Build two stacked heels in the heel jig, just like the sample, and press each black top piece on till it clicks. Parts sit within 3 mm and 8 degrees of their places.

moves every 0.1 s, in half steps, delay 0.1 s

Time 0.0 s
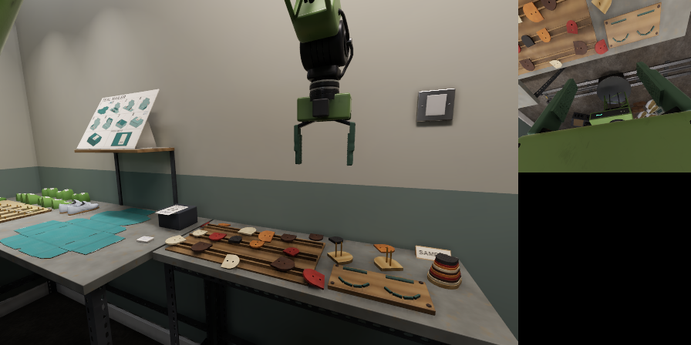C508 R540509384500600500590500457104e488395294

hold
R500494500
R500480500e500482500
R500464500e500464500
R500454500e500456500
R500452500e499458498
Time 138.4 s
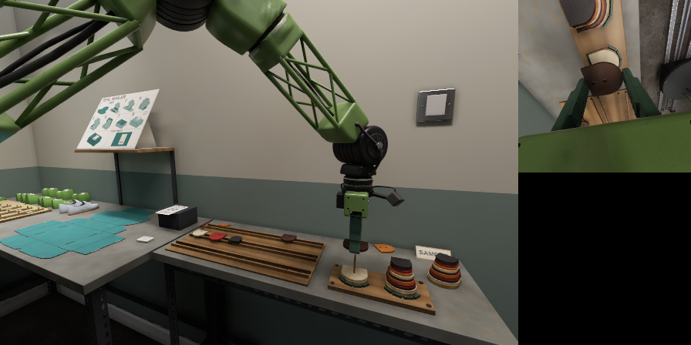C508 R560563385500600500457500410056e475432347

R497530500
R500526500
R500520500
R500514500
R500510500
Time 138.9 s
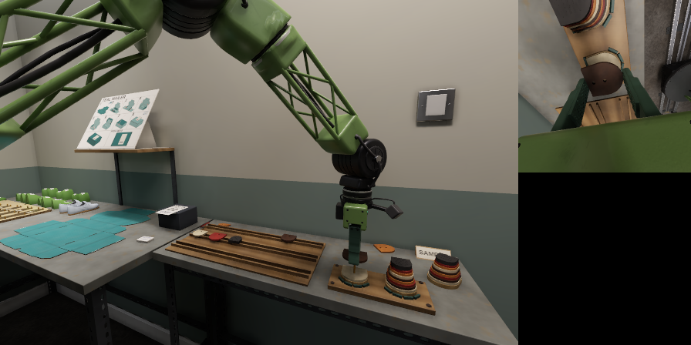C508 R560569385500600500457500410056e477435348

R500512500
R500508500
hold
hold
hold
R500516500
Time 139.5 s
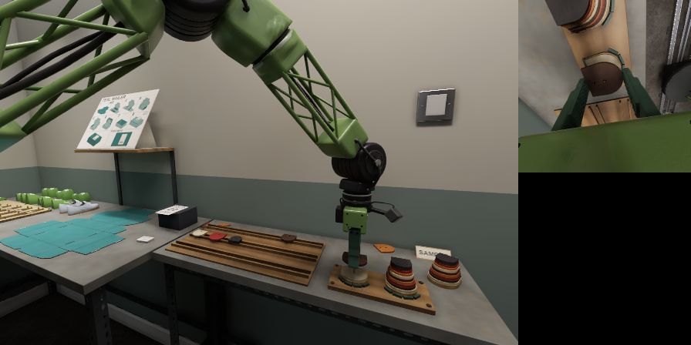C508 R560571384500600500457500410056e477435348

R500530500
R500534500
R500528500
R500522500
R500516500
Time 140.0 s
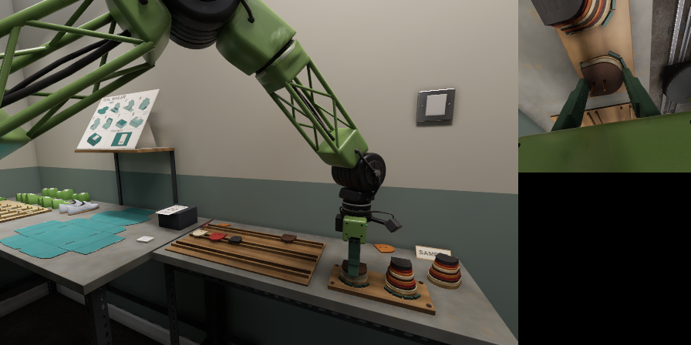C508 R560578385500600500457500410056e480440350

hold
hold
hold
R500502500500500500510
R500502500500500500506
hold
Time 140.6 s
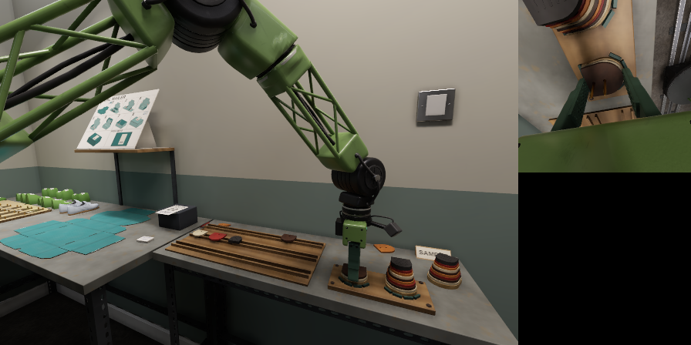C508 R560579385500600500457500410062e480440350

hold
R500498500
R500474500
R494448502
R469432519
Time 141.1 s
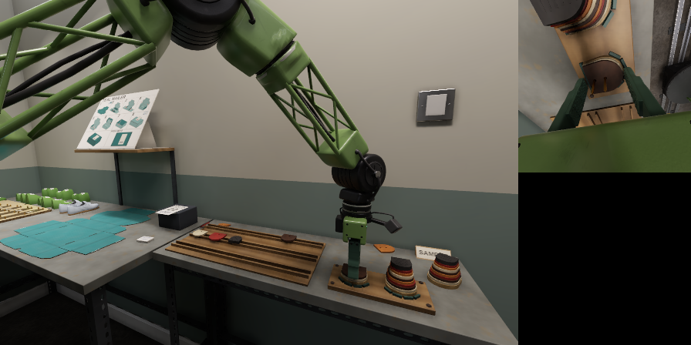C508 R560573385500600500457500410062e478436349

R440440540
R412464560500498500500
R398492567
R390506573500498500500
R390506573
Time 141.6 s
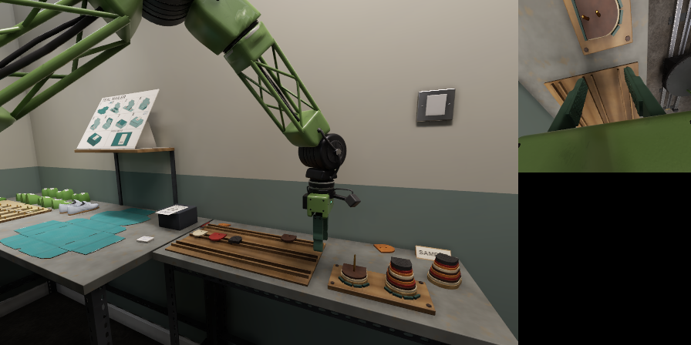C508 R537566400501600500458501409062e462424357

R390506573501498502500
R390508573500496503500
R389506571
R390506573
R391508572501498502500
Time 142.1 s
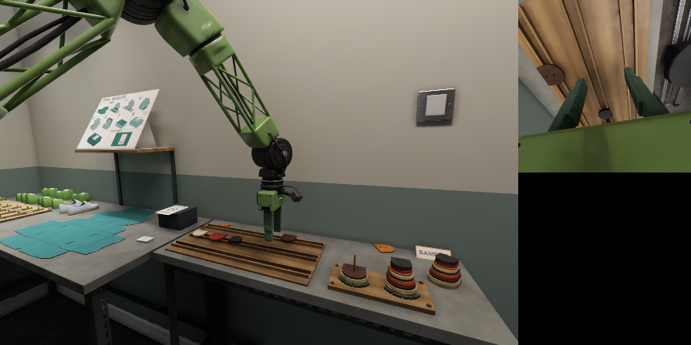C508 R506568420500600500460500409062e446419371

R390506573
R390506573501498502500
R390506573
R395506569500498500500
R400508566500496500500
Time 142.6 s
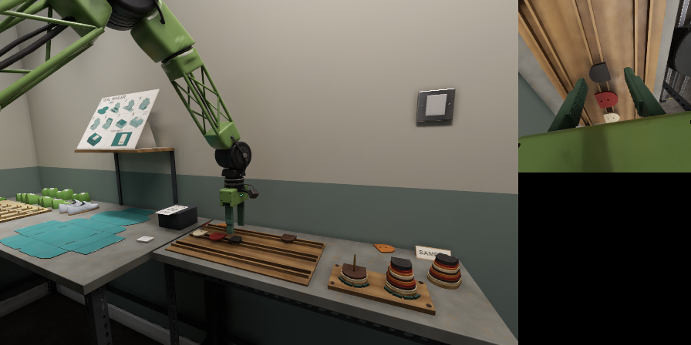C508 R477569439500600500461500408062e429416384

R419506552
R443504538
R471500518
hold
hold
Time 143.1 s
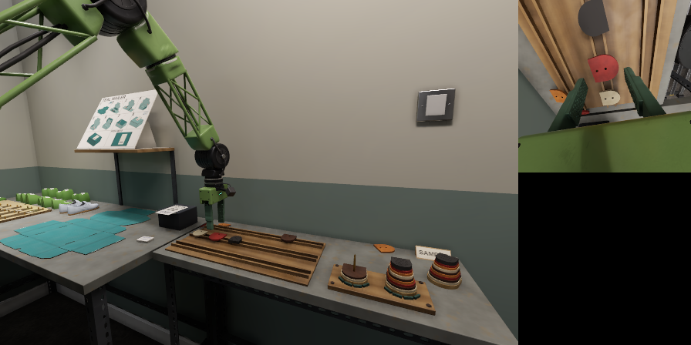C508 R464570448500600500463500407062e422416390

hold
R500516500
R500530500
R501538502
R500532500498500501500
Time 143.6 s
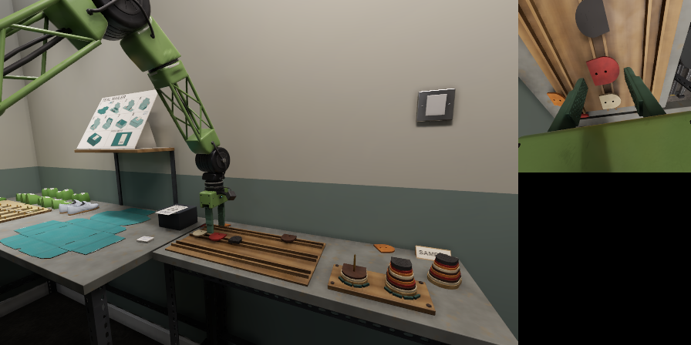C508 R464575448500600500463500407062e424419393

R500528500
R500524500
R500520500
R500514500
hold
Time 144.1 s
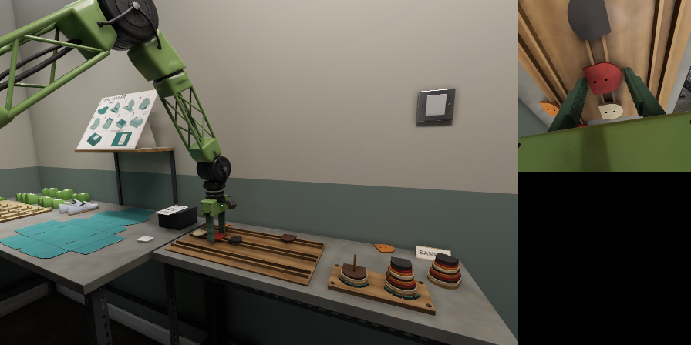C508 R464582448499600500463499407062e426423396

hold
R500500500
hold
hold
hold
R499500498
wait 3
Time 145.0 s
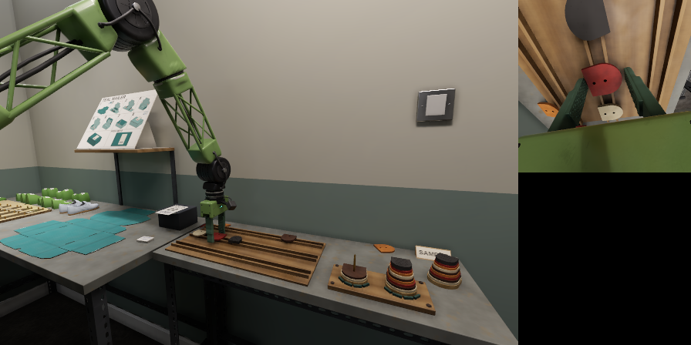C508 R464582448500600500463500407062e426423396

R500500500500500500483
hold
hold
hold
hold
hold
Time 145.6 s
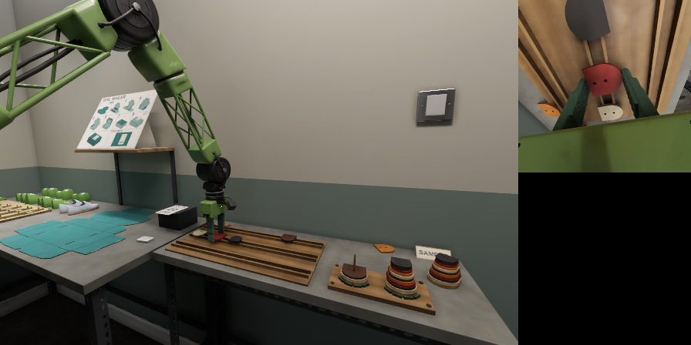C508 R464582448500600500463500407054e426423396

R507488495
R516468488
R540458474
R569466456500502500500
R592476440
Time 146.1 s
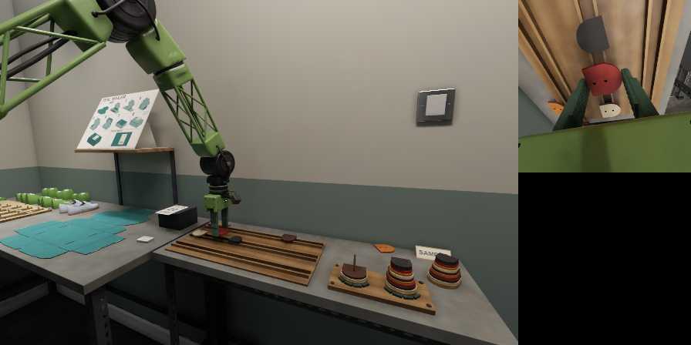C508 R472575442500600500462500407054e429419389

R602480433500502500500
R605484433500502500500
R605488433
R604488432499502498500
R604486432
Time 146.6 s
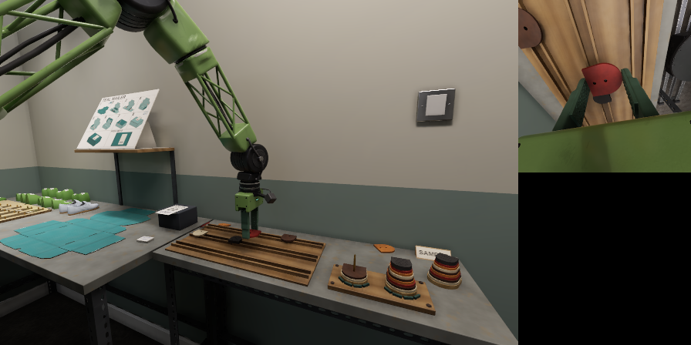C508 R500570424499600500461499408054e444419374

R605486433499502498500
R604486432500502500500
R604488432500502500500
R604488432
R604488432499502498500
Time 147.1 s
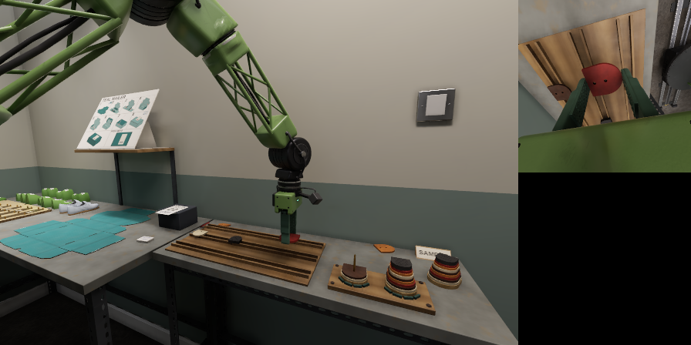C508 R529567405499600500459499409054e459423361

R604486432
R603486435500502497500
R598488438
R584488446500502500500
R563492458
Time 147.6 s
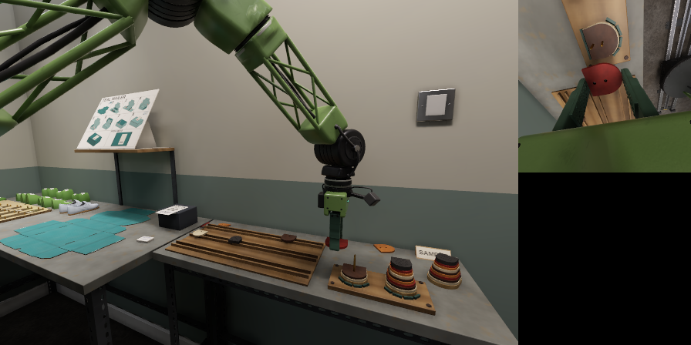C508 R555563388499600500458500409054e472430349

R539496475
R516496491
hold
R500500500
hold
R500508500
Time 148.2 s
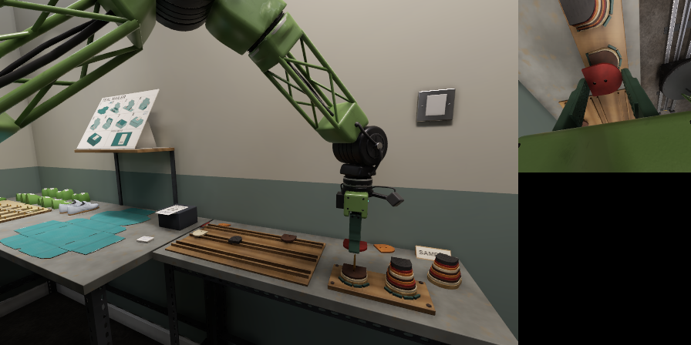C508 R560562385500600500457499410054e474432347

R500520500500502500500
R500530500
R499528498
R499522498
R500516500
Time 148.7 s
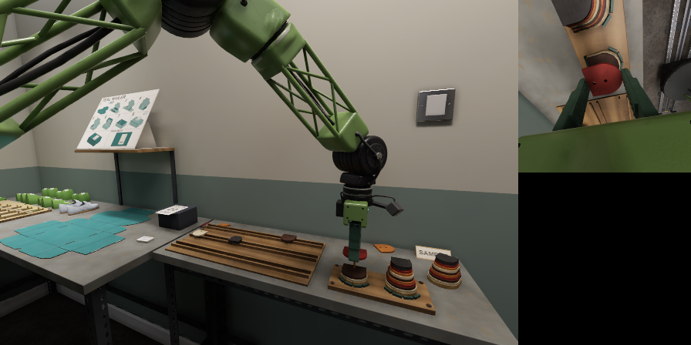C508 R560568384499600500457499410054e477434348

R500516500
R500518500
R500524500
R500530500
R500530500
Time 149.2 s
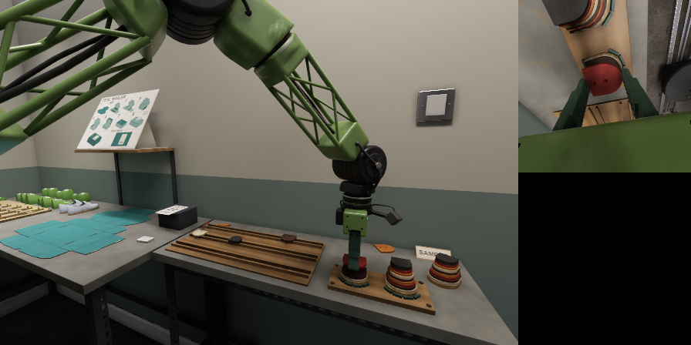C508 R560574385500600500457500410054e479437349

R500526500
R500518500
hold
hold
hold
R500502500498500501510
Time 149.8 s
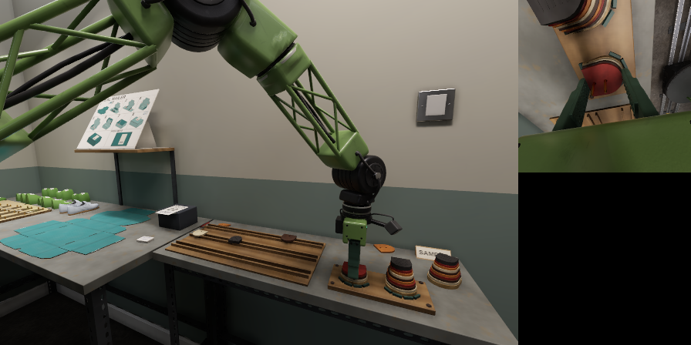C508 R560578385500600500457500410054e480439350

R500502500498500501506
R500502500500500500500
hold
R500486500
R500452500
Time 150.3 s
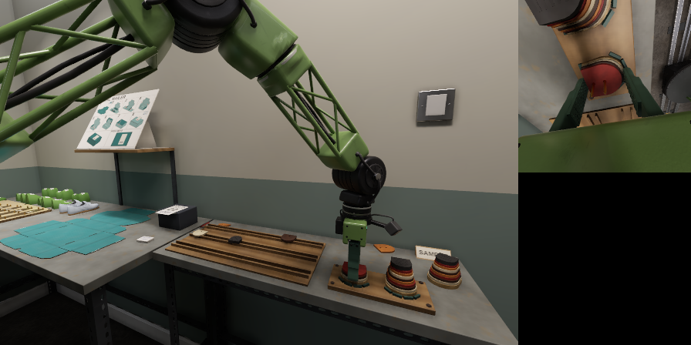C508 R560577385499600499457499410060e480439350

R511426512503484498500
R532418531508456494500
R550442550511436492500
R564484563512430489500
R571518570511428488500
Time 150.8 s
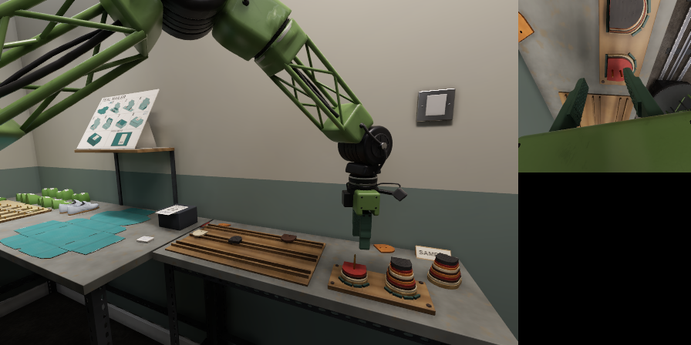C508 R570562394504600507497508400060e478437350

R572530571511428485500
R571528570512428482500
R571530570511428480500
R572532571509428479500
R572532571509430474500
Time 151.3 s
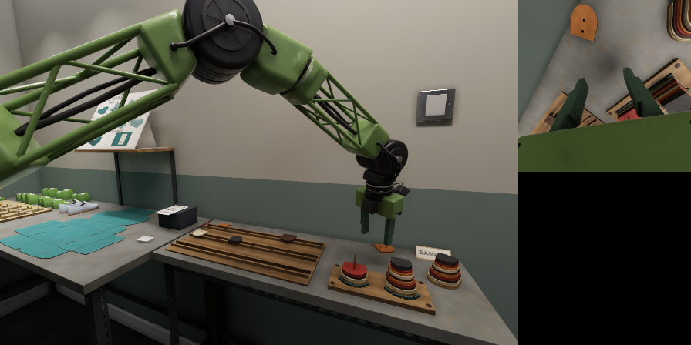C508 R589569413510597521562511422060e489457357

R568530569507434475500
R558524557505444477500
R543520540505458482500
R522508521503480490500
hold
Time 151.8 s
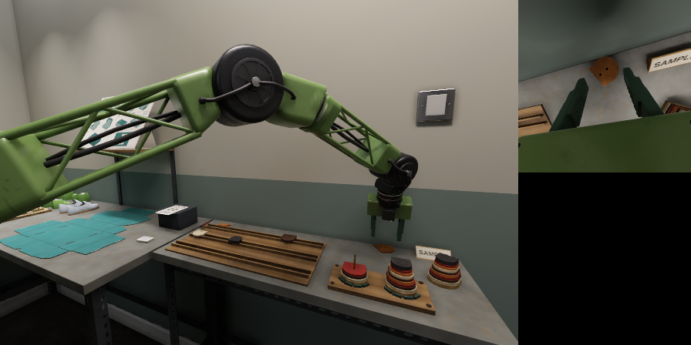C508 R602575426514594530590500457060e496473361

hold
hold
hold
R502516503500500500460
R503530508500500500460
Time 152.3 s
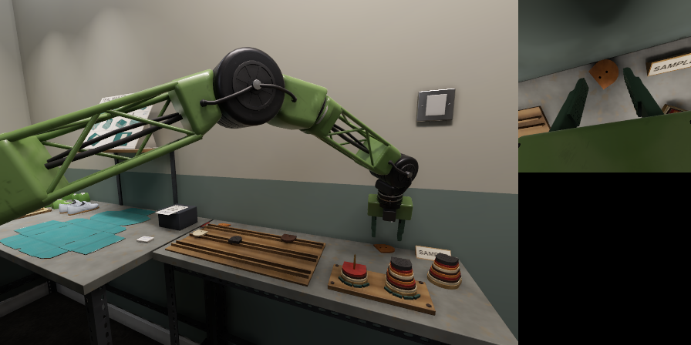C508 R603575426515594531590500456060e496474361

R505538511500500500460
R505532511500500500463
R504528509
R503524508
R503518505
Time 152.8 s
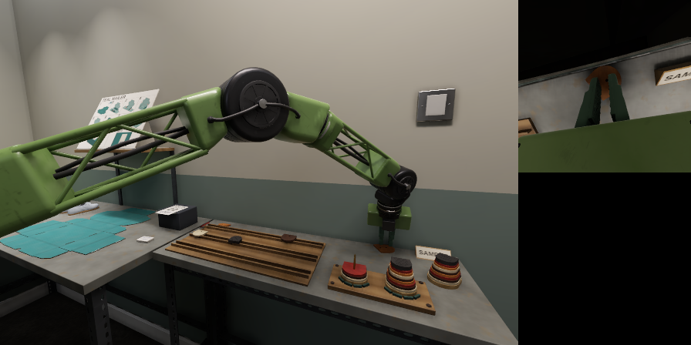C508 R604583429515594531590500456014e498481363

R502516503
R499508498
R495506493
R492506486
R492506481
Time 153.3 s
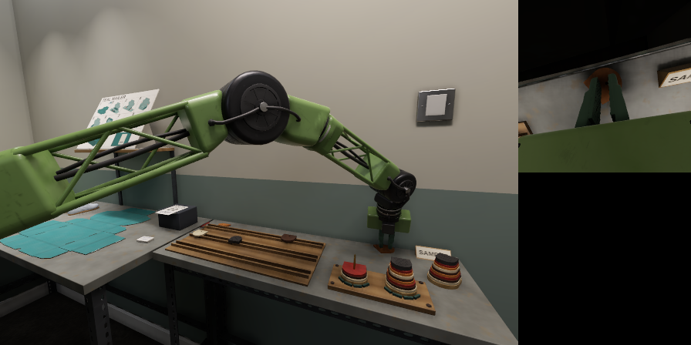C508 R603585428515594531590500456014e498480363

R492506481
R492504486500500500500
hold
R499500498
R500490500
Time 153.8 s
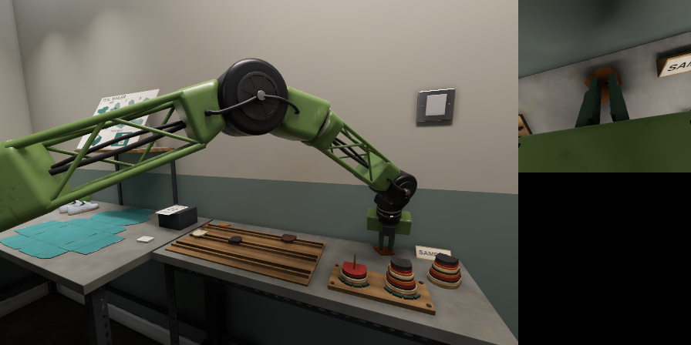C508 R602585425515594531590500456014e497477361

R500480500
R500482500
hold
hold
hold
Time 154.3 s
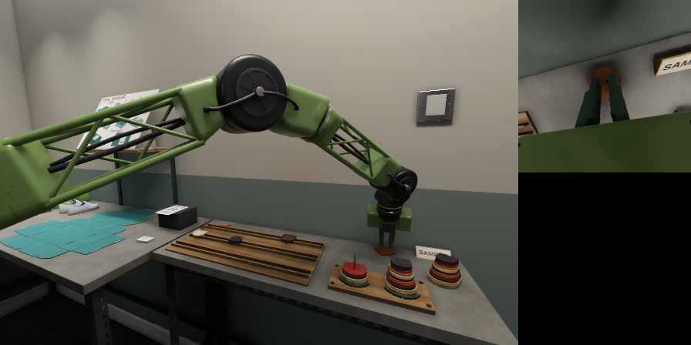C508 R602582425515594531590500456014e497476361

R500484497497492500540
R499470496496480501540
R496466491490462502540
R494474485486448505537
R494482487488450504500
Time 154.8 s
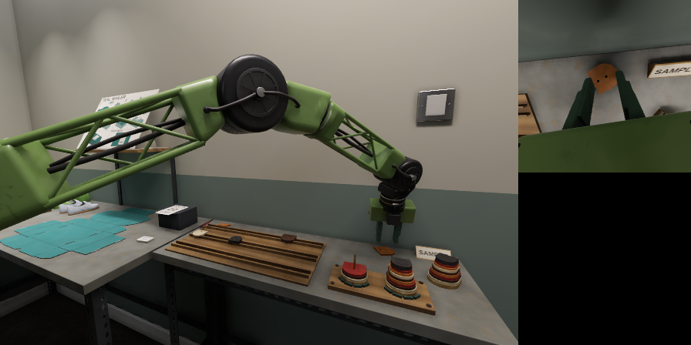C508 R601576423506596527598499481050e498478361

R496484491492462503500
R498492497497480502500
hold
R499500498500498500500
hold
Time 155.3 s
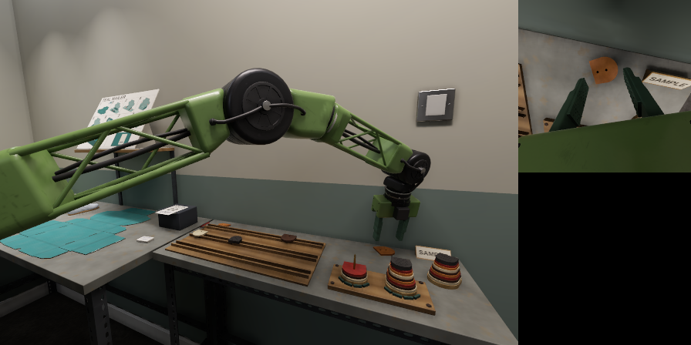C508 R601574422500597524600500500060e499481361

hold
R500514507
R501528512
R499536513
R500532510
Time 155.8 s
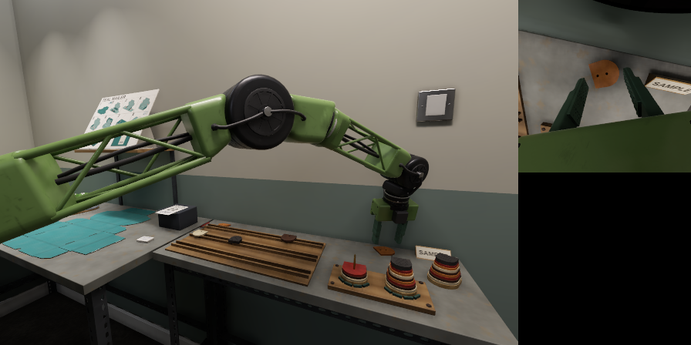C508 R601579424500597524600500500060e500484362

R500528507500502500500
R501526504
R500516503
R501512504
R501508502
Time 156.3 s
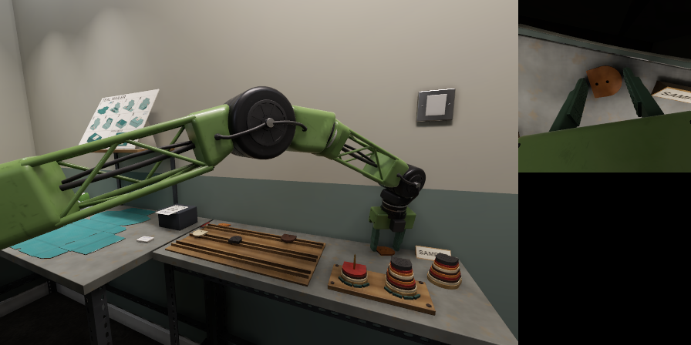C508 R601585425500597524600500499059e501488363

hold
hold
R500504500500500500490
R500504500500500500490
R500504500500500500484
hold
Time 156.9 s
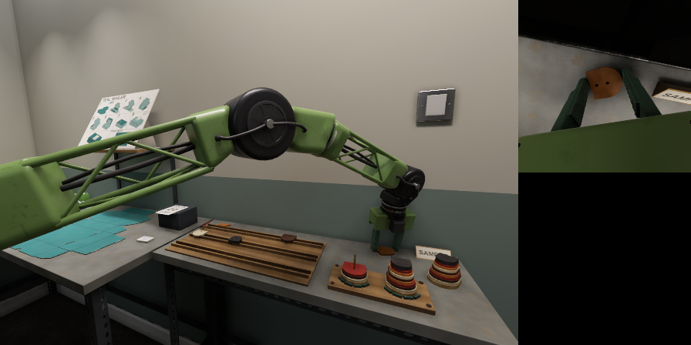C508 R601585425501597524600500499052e501488363

hold
hold
R498490497498508501500
R491472491495522503490
R479458478493540505500
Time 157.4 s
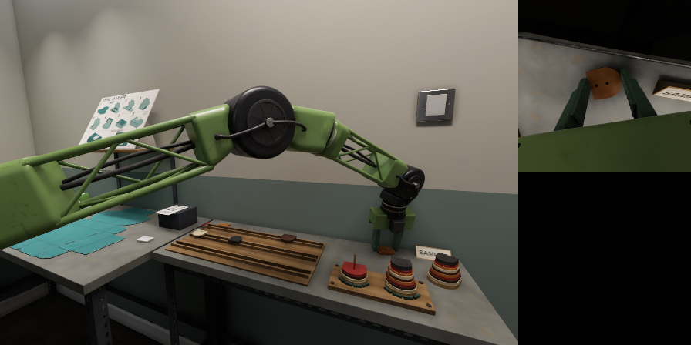C508 R600582424501597523600501491051e500485363

R465458461492560506500
R455462451492570506500
R451468449491572504500
R450476447491572504500
R451478449491570501500
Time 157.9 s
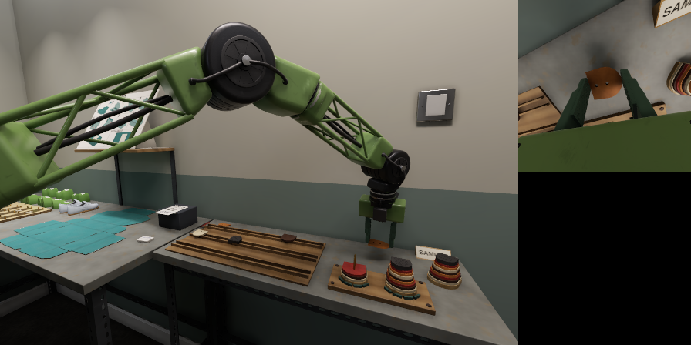C508 R588573412508599513575502434051e489460359

R454478449493568500500
R453478450494568499500
R454478452496568498500
R455478453497566495500
R457480452498564494500
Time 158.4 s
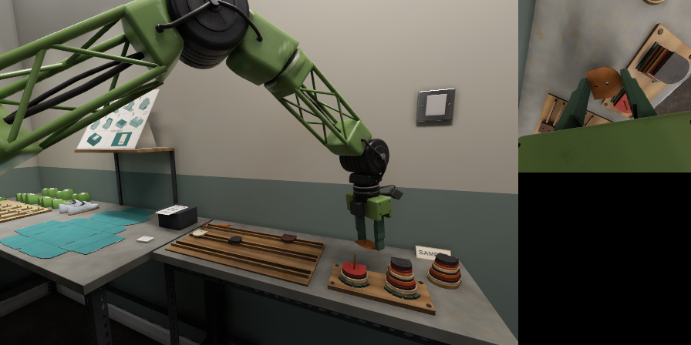C508 R576568398515599501521498402051e479442355

R455480453500564493500
R455478453500564493500
R456480455499560491500
R462482460499552491500
R472486471500542493500
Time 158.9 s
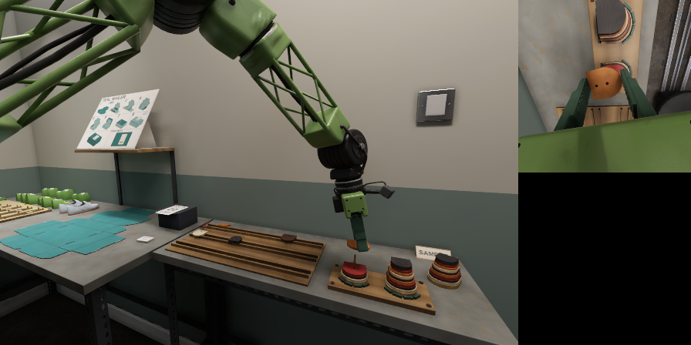C508 R564562386521597491465499406051e470429352

R486494483500524497500
hold
R500500500500500500500
hold
R500502500
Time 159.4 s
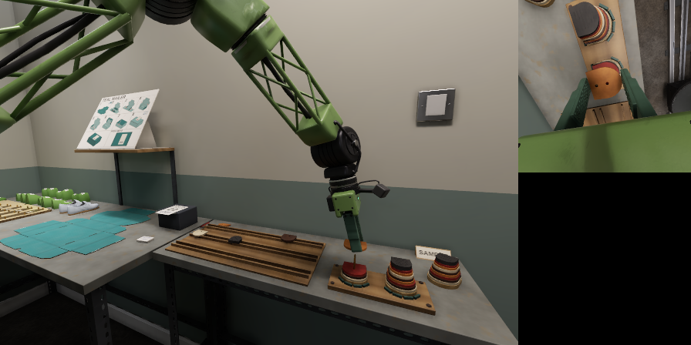C508 R562561384522597489456500410051e468427351

R500516500500498500500
R501526502
R501530502502498499500
R500526500
R499518498500498500500
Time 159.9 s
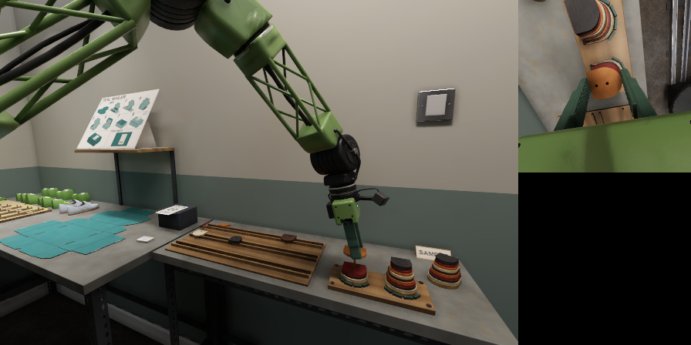C508 R562567384522597490457501410051e470430352

R500514500
R501514502
R501518502
R500524500
R500526500
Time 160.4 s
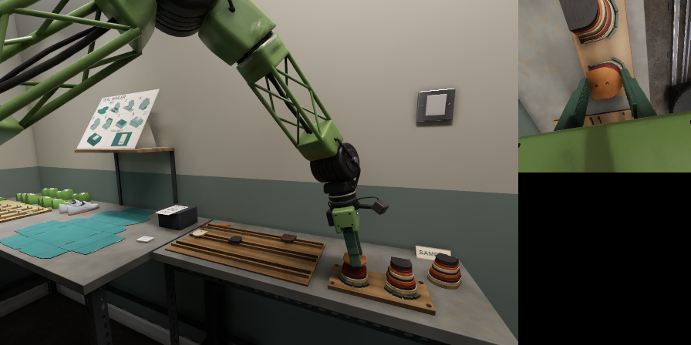C508 R562572384522597490458500409051e472432353

R500524500
R498518501
R500510500
hold
R500502500
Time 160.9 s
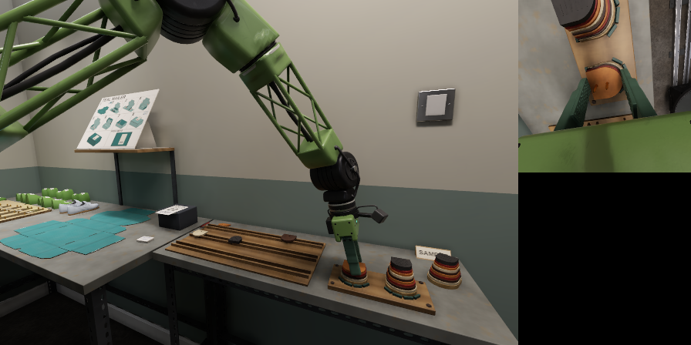C508 R562576384522597490458500409051e474434354

hold
R500502500500500500510
R500502500500500500506
hold
hold
R499496498
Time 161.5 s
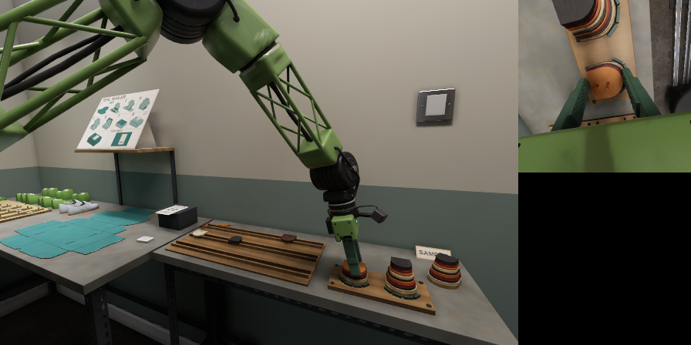C508 R562576384522597490458500409057e474434354

R499474498
R495454506501500502500
R478448535503500505500
R461458567503500508500
R446480590504502509500
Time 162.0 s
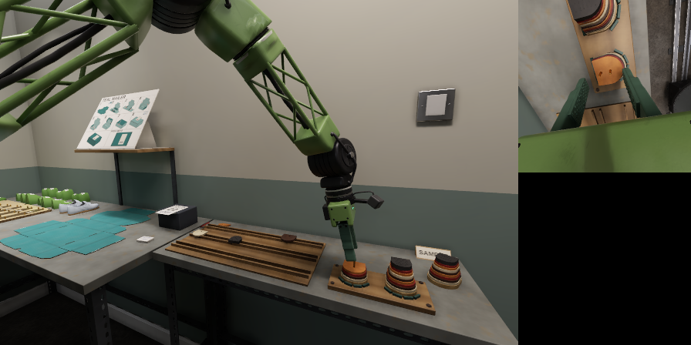C508 R558566392519598492458501409057e468429356

R438502600505502511500
R436514604505500514500
R435512605505500514500
R435512605505500511500
R433512603505500511500
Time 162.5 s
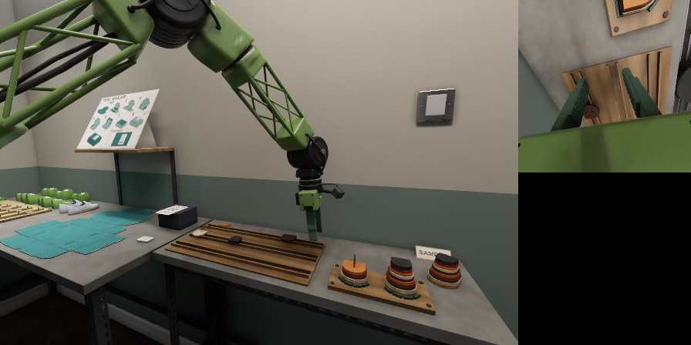C508 R540568419509600496457500410057e462432371

R438512600505502511500
R444512591505502511500
R456510570506500508500
R470504548503500505500
R485502523502500503500
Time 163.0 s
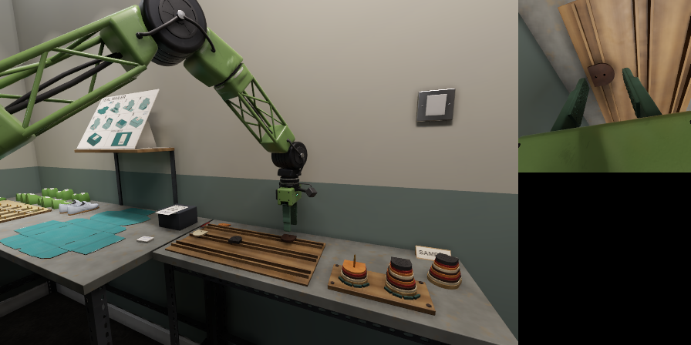C508 R527570441501600499456500410057e457436382

hold
hold
hold
R500516500
R502530499
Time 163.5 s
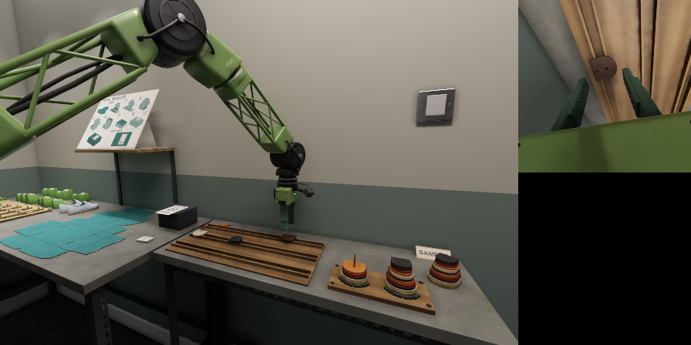C508 R526571442500600500456500410057e457437383

R503536500
R500532500
R500528500
R500524500
R500518500
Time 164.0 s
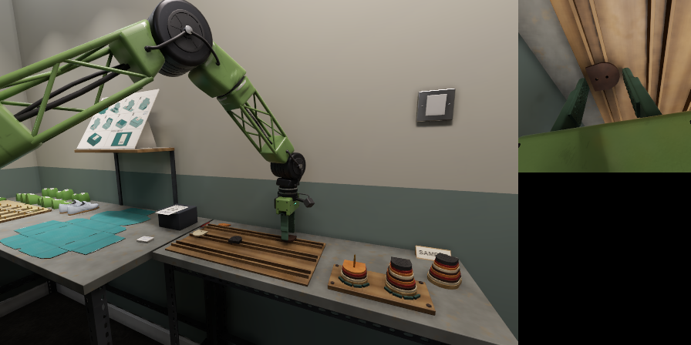C508 R527580442500600500456500410057e460442385

R500514500
R500508500
hold
hold
R500500500500500500483
hold
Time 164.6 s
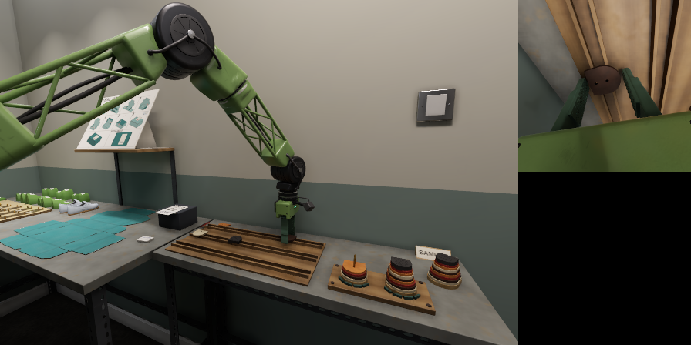C508 R527582442500600500456500410057e460443385

hold
hold
R502496499
R506476488
R516456471
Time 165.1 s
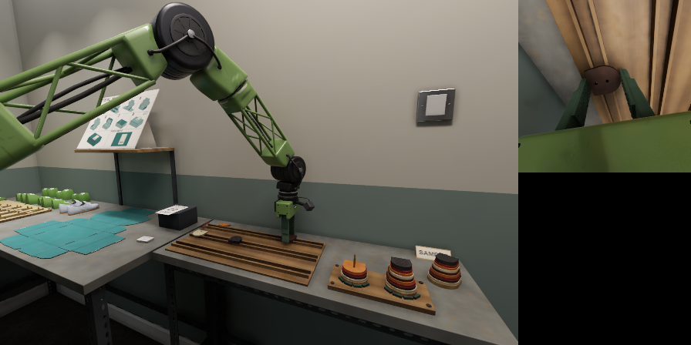C508 R527580441500600500457500410049e460441384

R537452437
R557462408
R566468392
R566472389
R568474388
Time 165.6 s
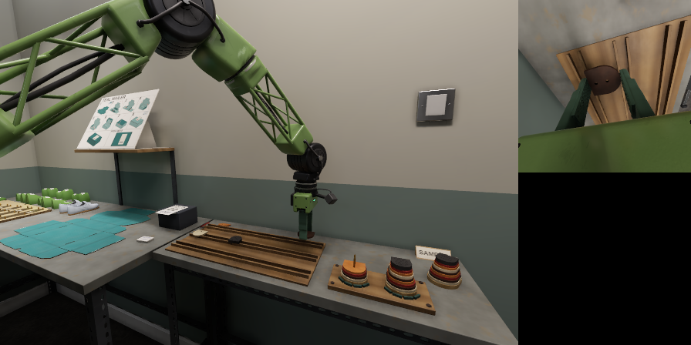C508 R542570417500600500456500410049e466434368

R568474388
R566476389500498500500
R562478397
R550482418
R535486441
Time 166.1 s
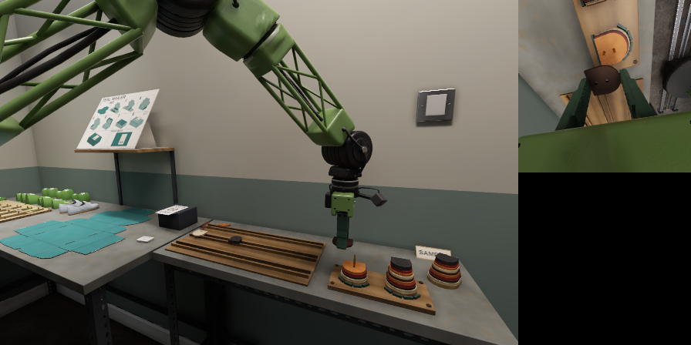C508 R558563389500600501457501410049e474432350

R517492468
R506498491
hold
R500500500499500498500
hold
